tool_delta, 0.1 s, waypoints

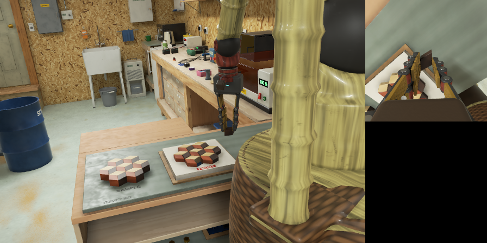R 135 400 995, 0 100 1, 93 0 -38, 25. Base. Camera 499, -3 35 94, 100 7 0

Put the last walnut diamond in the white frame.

R403475499500499465492 B500501500
